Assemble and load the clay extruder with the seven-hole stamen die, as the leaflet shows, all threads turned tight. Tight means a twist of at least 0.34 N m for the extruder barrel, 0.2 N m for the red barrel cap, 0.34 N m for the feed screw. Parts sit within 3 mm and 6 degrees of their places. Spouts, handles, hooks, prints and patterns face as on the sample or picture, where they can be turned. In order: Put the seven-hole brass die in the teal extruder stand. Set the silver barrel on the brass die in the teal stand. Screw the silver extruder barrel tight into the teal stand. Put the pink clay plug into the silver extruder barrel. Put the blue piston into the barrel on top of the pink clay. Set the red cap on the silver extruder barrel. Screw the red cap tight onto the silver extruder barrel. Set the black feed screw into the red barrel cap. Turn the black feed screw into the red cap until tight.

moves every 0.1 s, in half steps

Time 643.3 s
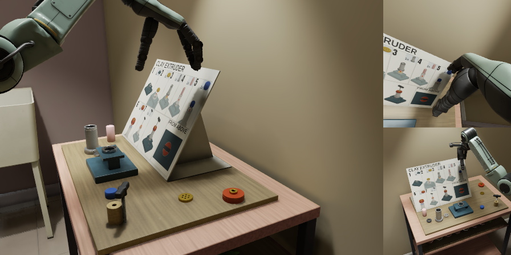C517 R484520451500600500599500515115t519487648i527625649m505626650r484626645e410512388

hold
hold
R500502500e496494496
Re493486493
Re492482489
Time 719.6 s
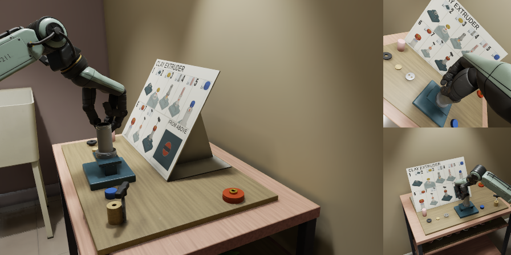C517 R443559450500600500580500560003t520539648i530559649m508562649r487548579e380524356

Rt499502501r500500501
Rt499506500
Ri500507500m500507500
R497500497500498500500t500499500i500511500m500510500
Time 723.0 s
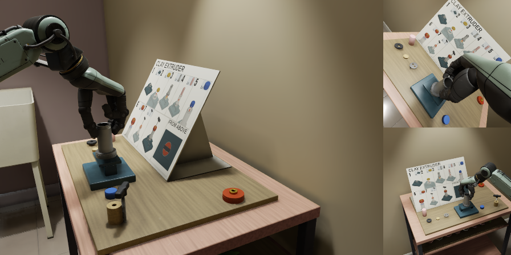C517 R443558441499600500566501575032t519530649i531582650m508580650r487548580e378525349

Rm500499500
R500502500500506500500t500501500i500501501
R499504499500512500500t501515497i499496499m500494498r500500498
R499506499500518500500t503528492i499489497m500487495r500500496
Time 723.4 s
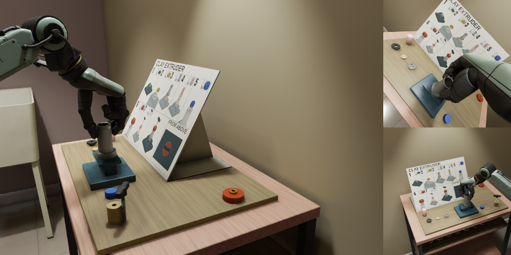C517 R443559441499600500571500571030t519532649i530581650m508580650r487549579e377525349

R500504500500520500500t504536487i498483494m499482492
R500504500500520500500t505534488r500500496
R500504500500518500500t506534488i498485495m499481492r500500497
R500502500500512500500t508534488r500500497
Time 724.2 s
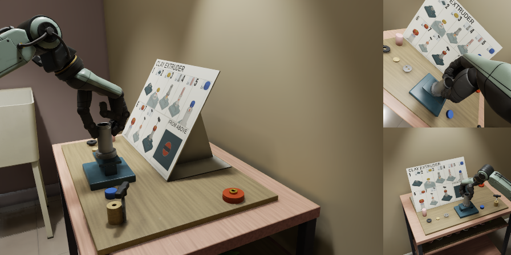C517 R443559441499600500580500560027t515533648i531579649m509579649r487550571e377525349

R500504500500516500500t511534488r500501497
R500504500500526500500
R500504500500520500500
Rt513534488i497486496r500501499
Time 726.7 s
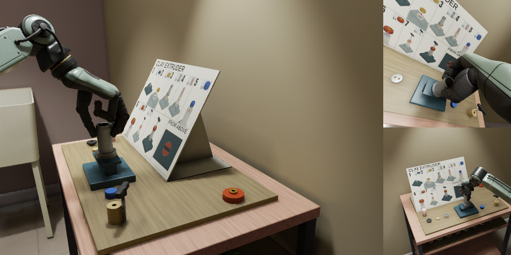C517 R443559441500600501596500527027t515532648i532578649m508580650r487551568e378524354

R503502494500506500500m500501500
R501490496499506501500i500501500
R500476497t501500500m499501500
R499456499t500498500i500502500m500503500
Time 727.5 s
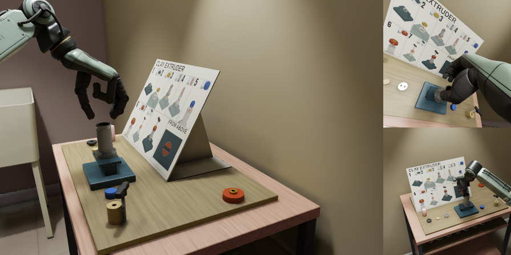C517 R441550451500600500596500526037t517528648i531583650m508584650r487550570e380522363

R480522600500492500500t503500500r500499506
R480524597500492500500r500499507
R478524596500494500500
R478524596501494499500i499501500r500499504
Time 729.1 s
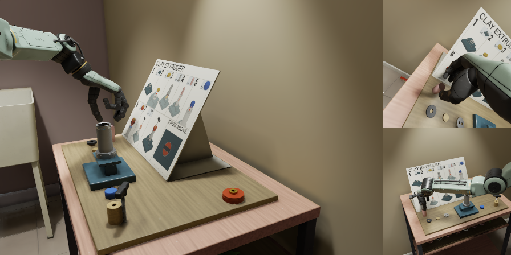C517 R428569510500600500592500539038t519528648i530584650m508584650r487549579e385492412

hold
hold
hold
R501508499
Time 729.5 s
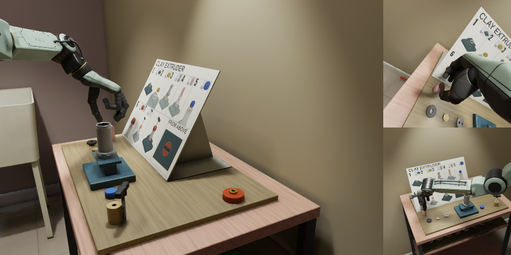C517 R428569510500600500592500539038t519528648i530584650m508584650r487549579e385492412

R501518499
R501528501
R501532501
R500526500
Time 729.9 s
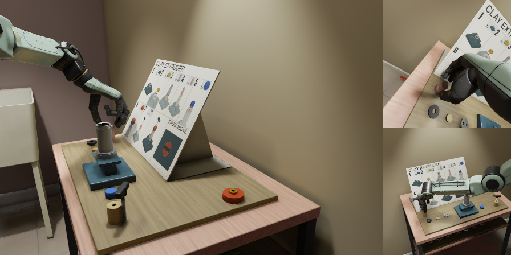C517 R428575510500600500592500539038t519528648i530584650m508584650r487549579e385489414

R499516499499498499500
R500506500
R500500500500500500500
hold
Ri500499500m500498499
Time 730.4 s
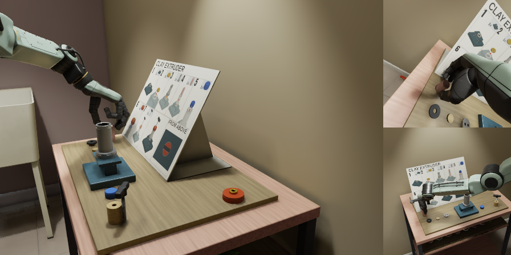C517 R428576510500600500592500540038t519528648i530584650m508584650r487549579e385487416

Rt500504500i500496500m500495499
Rm500495500
Ri500496500m500496500
Rt500503500i500496500m500496500
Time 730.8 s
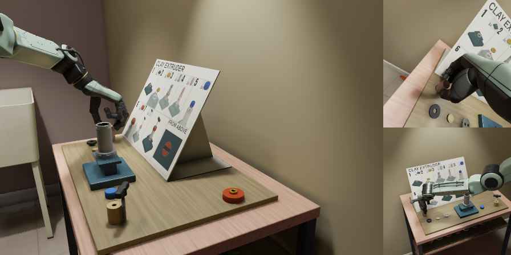C517 R428576510500600500592500540029t519531648i530580650m508579650r487549579e385487416

Rt500503500i500496500m500495500
Ri500496500
Rt500503500i500496500m500496500
Rt500503500i500496500m501500500
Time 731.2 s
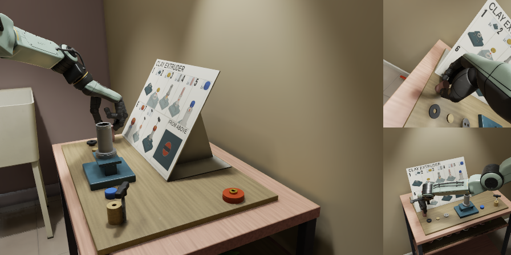C517 R428576510500600500592500540022t519533648i530575650m508575650r487549579e385487416

Rt500499500i500498500
Rt501503499m500498499
Rt501504499r500500497
hold
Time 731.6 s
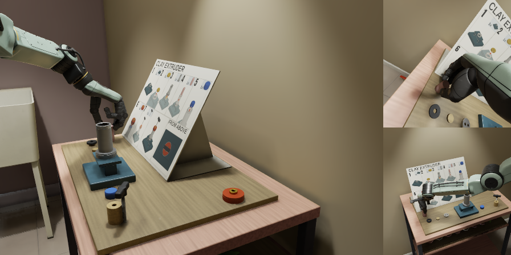C517 R428576510500600500592500540022t519534648i531575650m508574650r487549578e385487416

Rr500500496
Rr500500497
Rr500501497
hold
hold
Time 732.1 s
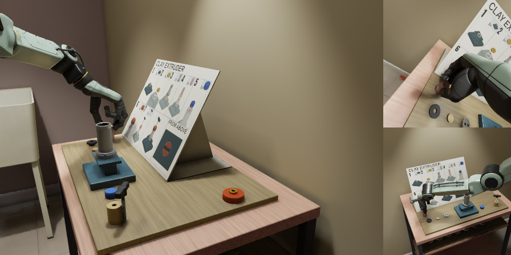C517 R428576510500600500592500540022t520534648i531575650m508574650r487549573e385487416

R500490497
R502480493
R506472483
R508470473
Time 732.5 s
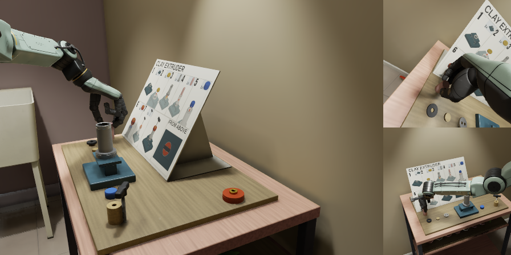C517 R429573508500600500592500540022t520534648i531575650m508575650r487550573e385493411

R506470469
R506466466t500505499i500497499r500500499
R508460459m500498500
R511456451r500500498
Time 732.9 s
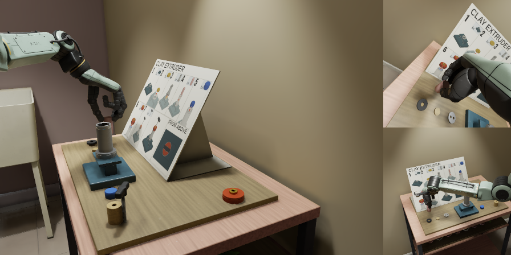C517 R430565501500600500592500540021t519534648i531575650m508575650r487550573e384503401

R512450446
R514444439
R514440434
R516440427499498501500
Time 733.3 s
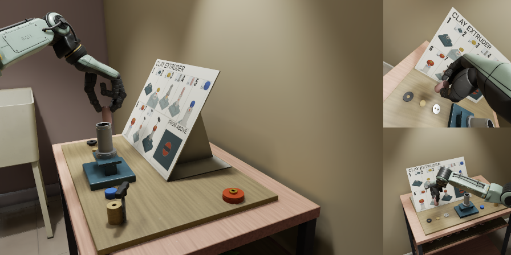C517 R433553487500600500592500540021t519534648i531574650m508574650r487550571e384511389

R519442421
R520448417
R519456413
R520466408
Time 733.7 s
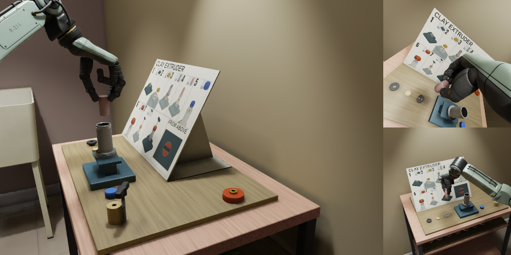C517 R437542469500600501591500541021t519534648i531574650m508574650r487550571e384517377

R522474407
R522482407497498500500
R520488414
R517494428
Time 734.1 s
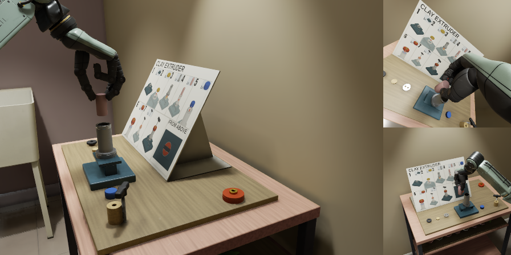C517 R441537449500600500591500542021t519534648i531574650m508574650r487550571e382522365

R514502445
R508508468
R503510486
hold
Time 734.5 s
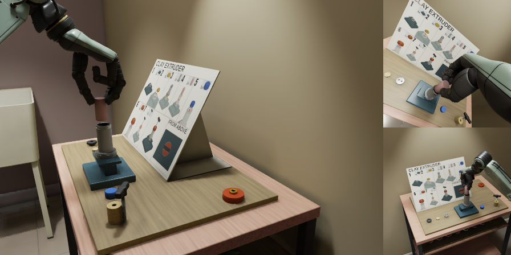C517 R443538441500600500591500542021t519534648i531574650m508574650r487550571e381523359

R501502499
hold
hold
hold
R501506499500500497500
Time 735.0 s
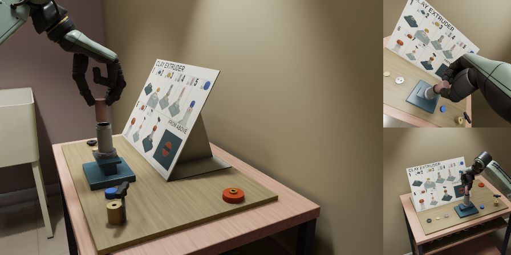C517 R443539441500600499591500542021t519534648i531574650m508574650r487550571e381523359

R503512497
R501514499
R501514499
R500520500
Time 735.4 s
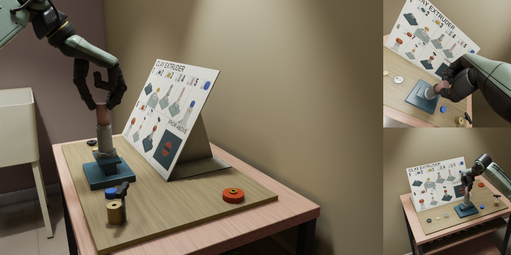C517 R443542441501600499591499542021t519534648i531574650m508574650r487550571e380524357

R500526500
R500528500
R500528500
R499524499
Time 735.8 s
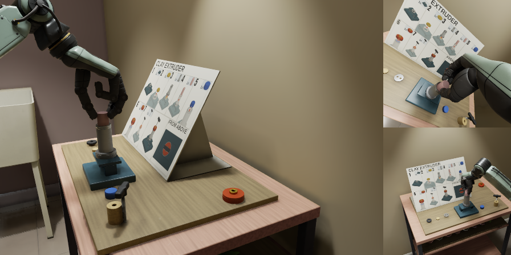C517 R443548441501600499591499542021t519534648i531574650m508574650r487550571e379524355

R500516500
R500508500
hold
R500500500
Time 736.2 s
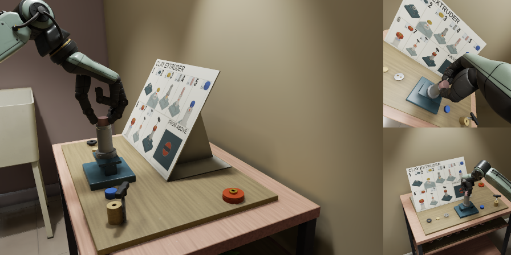C517 R443550441501600499591499542021t519534648i531574650m508574650r487550571e378524354

hold
Rt500503500m500498499
R500500500500498500500t500501500i500499500m500499500
Rt500499500i500501500m500501500
hold
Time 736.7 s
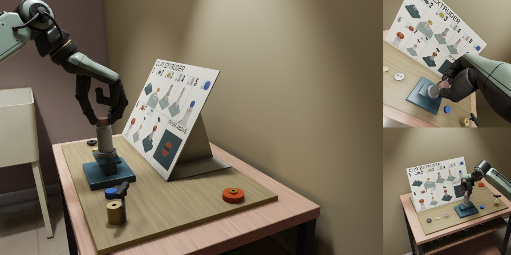C517 R443551441501600499590499543023t519533649i531575650m508575650r487550571e378524354

R500496497t500501500i500499500m500499500
R501490496500502500500t500501500i499500500m500500499
R502484490t500497500i500505500m500506500r500499504
R508486468t500493500i500509500m500510500r500499506
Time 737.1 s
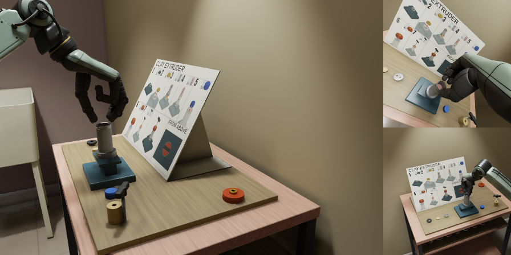C517 R444548440501600499591499542024t519533649i531576650m508576650r487549572e378524354

R517496442501500501500i500508500r500499507
R520520428t500497500i500505500
R521544427
R518564435r500500501
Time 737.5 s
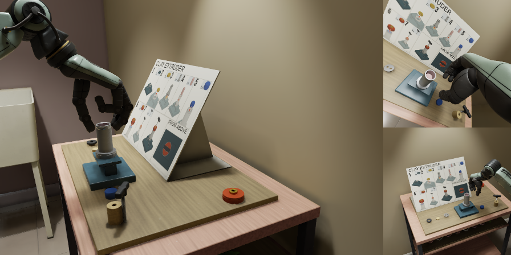C517 R448552426500600500591500542038t519527649i531584650m508584650r487548579e374526344

R514576448500500500500r500500501
R511578459
R509574463
R506564472
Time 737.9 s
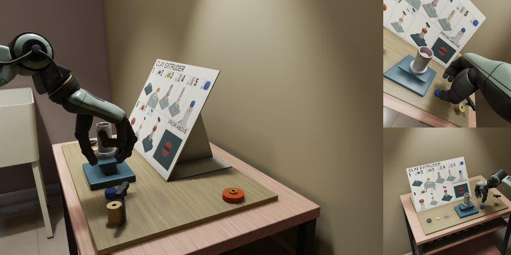C517 R450569416500600500591500542038t519528649i531584650m508584650r487548580e368526336

R506550480500500500500
R504534490
R501520496
R499510499
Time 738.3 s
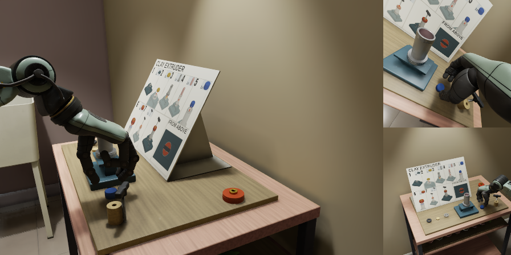C517 R451577413500600500591500542038t519528649i531584650m508584650r487548580e366526334

hold
hold
hold
hold
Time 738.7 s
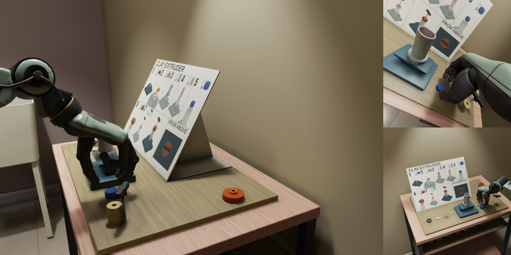C517 R451578413500600500591500542038t519528649i531584650m508584650r487548580e366526334

R501508501
R501516501
R500526500
R501532499
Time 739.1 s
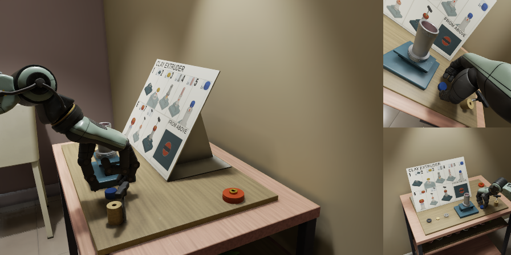C517 R451582413500600500591500542038t519528649i531584650m508584650r487548580e366526334

R501528499
R500516500
R499508501
hold
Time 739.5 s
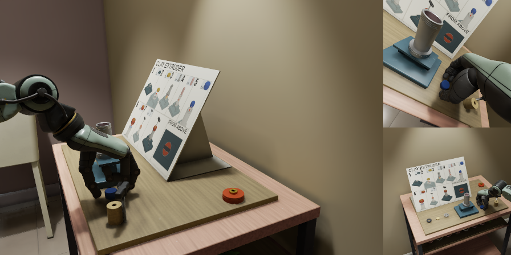C517 R451585413500600500591500542038t519528649i531584650m508584650r487548580e366526334

R500500500
Rt500502500i500498500m500498500
Rt500505500i500495500m500494500
Ri500495500
Rt500504500i500495500m500494500
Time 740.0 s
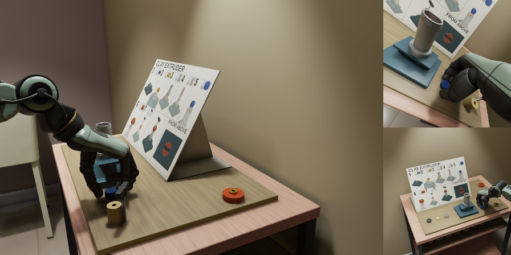C517 R451585413500600500591500542028t519532649i531580650m508579650r487548580e366526334

Rt500504500i500495500m500494500
Rt500504500i500495500m500494500
Rt500504500i500495500m500494500
Rt500499500i500495500m500499499
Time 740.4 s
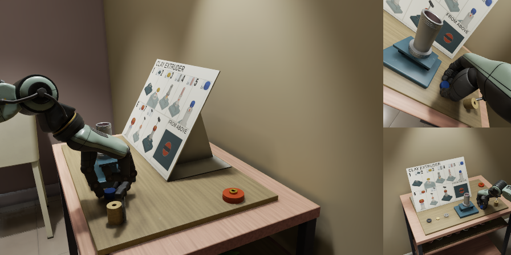C517 R451585413500600500591500542021t519534649i531574650m508574651r487548580e366526334

Ri500495500
Rt500503500i500499500m500497499
Rt501509498i499499499m500495499r500500499
Rr500500496
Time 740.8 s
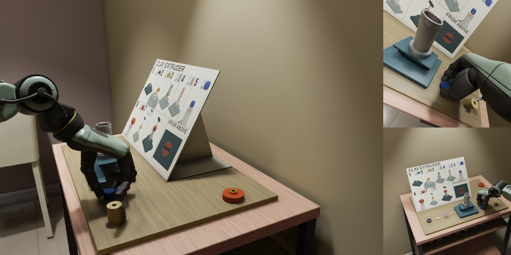C517 R451585413500600500591500542020t519534649i531573650m508573650r487548579e366526334

Rt501509498i499498499
Ri500497499m500495498r500500496
Ri500496499r500500497
Rr500500497
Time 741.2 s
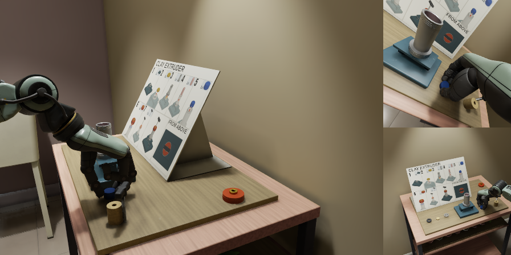C517 R451585413500600500591500542019t520535649i531573650m509573650r487548574e366526334

Rt500509498r500500497
R500498500i499497499r500501497
R500488500r500501497
R500472500
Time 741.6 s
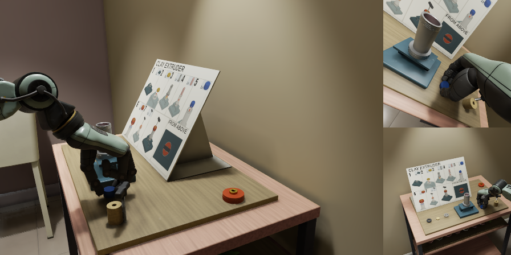C517 R451583413500600500591500542019t520535649i531573650m509573650r487549570e366526334

R500446500r500501497
R499422501
R497406511m499494498r500501498
R494402525t500510498r499502499
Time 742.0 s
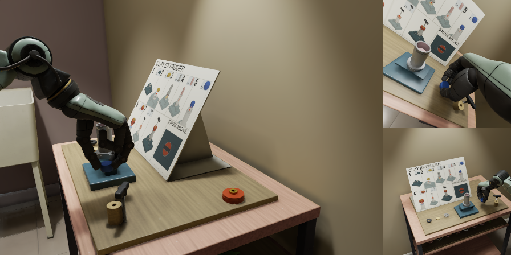C517 R451566415500600501591499542019t520535649i531573650m508573650r487550568e367526335

R488406545t500511497i499496498m499493497
R482414562i499496499
R477430575
R476446582
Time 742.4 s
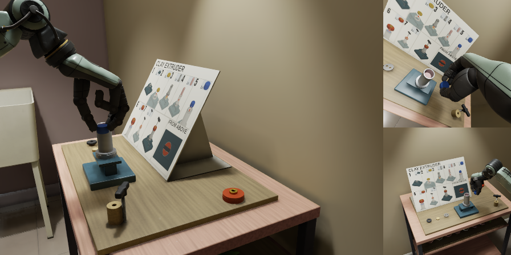C517 R446549428500600500591500542019t520535649i530573650m508573650r486552567e375526345

R477466577
R479486565
R486504541500500500500
R494512520
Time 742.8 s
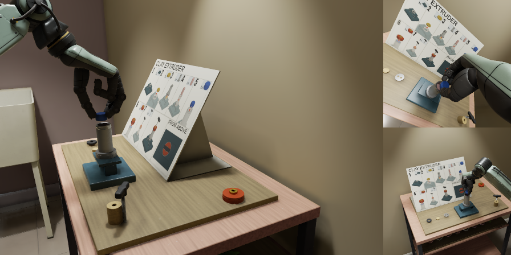C517 R443547440500600500591500542019t520535649i530573650m508573650r486552567e379524355

hold
R500502500
hold
hold
hold
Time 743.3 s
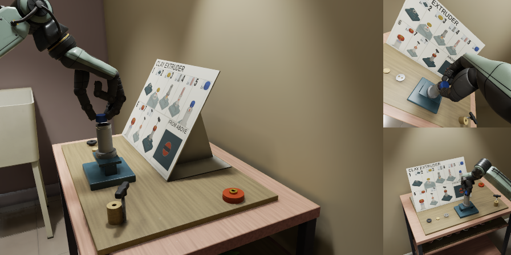C517 R443548441500600500591500542019t520535649i530573650m508572650r486552567e379524355

R503504500
R506508500
R504510501
R501508501
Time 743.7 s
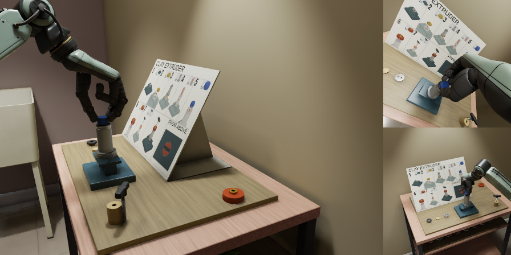C517 R443549441500600500591500542019t520535649i530573650m508572650r486552567e379524355

R500508500
R499506499
hold
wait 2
Rt500505499i500498500m500497499
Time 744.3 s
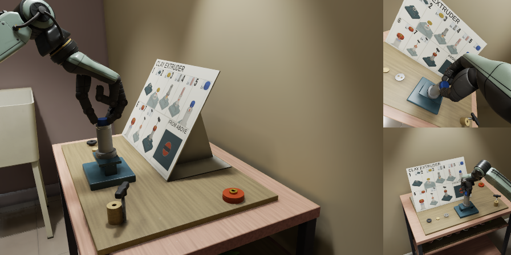C517 R443550441500600500591500542018t520535649i530573650m508573650r486552567e378524354

R500500500500498500500t500501500i500500501m500499500
Rt500499500i500501500m500501500
R501498499500502500500
R501488499t500499499i500501499m500501499
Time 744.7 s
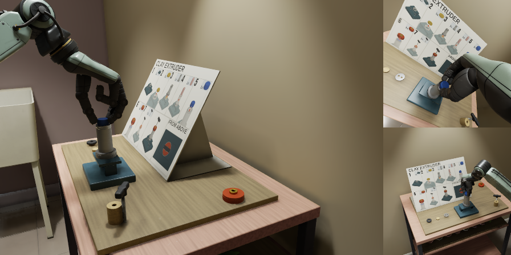C517 R443550441500600500591500542022t520533649i531574650m508574650r486552567e379524354

R503478503t500499500i500502500m500501500
R517476509t500495500i500505500m500505500r500500501
R531484515t500496500i500507500m500508500r500498505
R529496513t500498500r500499506
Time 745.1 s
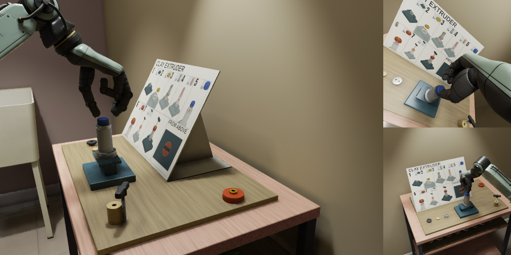C517 R447546443500600500591500542030t520530649i531578650m508578650r486551569e381523358

R520506509r500499506
R508514503t500501500r501499506
R501516501r501499505
R499516499r501498505
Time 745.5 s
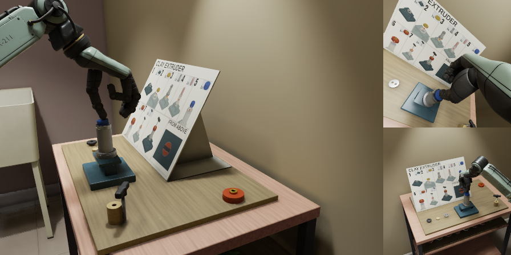C517 R449548444500600500591500542033t519530648i531581650m508582650r487550577e382523359

R499520499r500499503
R500520500
R500518500
hold
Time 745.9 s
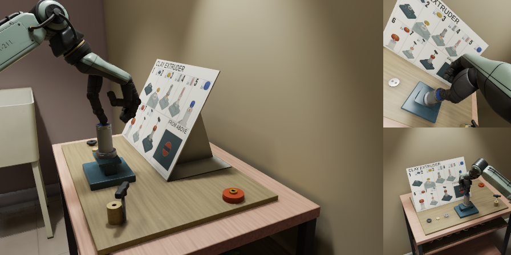C517 R450551444500600500591500542032t519531648i531581650m508582650r487549580e382523358

hold
hold
R500494500t500497501i500503500m500502500
R501482499t500492501i500506500m500505500
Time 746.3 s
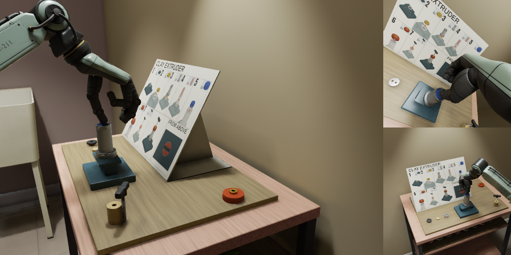C517 R449551444500600500591500542033t519530648i531582650m508583650r487549580e382523358

R513470488500494500500t500490500i500509500m500508500
R527470474500488500500t500490500i500510500m500510500
R549486453500482500500
R566508439500476500500
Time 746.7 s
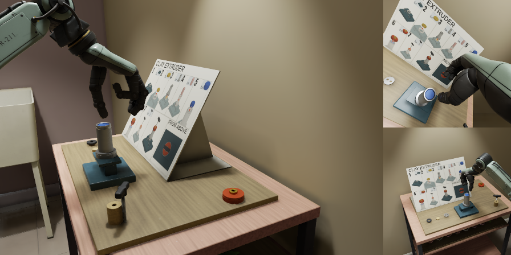C517 R455546438500600500587500549054t519519649i531593650m508593650r487549580e384523357

R573522435500474500500
R575526439500476500500
R579528446500478500500
R582532452501478499500
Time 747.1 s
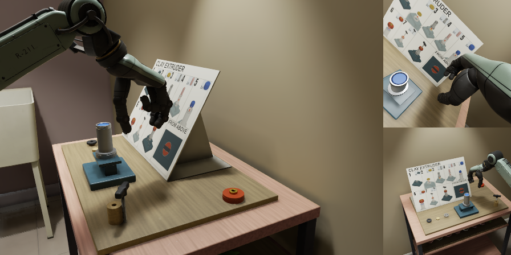C517 R472551425499600500576501565056t519519649i531594650m508594650r487549580e389523352

R583536459500478497500
R584538463499480499500
R587538469500482500500
R588540473501482499500
